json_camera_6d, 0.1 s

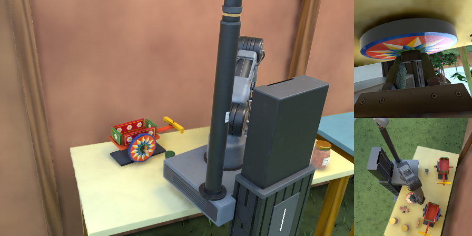R 327 178 1464, 17 94 -30, 97 -10 23, 31. Base. Camera 1585, 4 -90 -44
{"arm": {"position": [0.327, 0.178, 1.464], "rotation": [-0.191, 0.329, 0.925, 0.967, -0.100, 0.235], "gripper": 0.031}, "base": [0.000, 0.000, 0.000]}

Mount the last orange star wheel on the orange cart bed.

{"arm": {"position": [0.311, 0.158, 1.465], "rotation": [-0.111, 0.361, 0.926, 0.959, -0.204, 0.195], "gripper": 0.000}, "base": [0.000, 0.000, 0.000]}
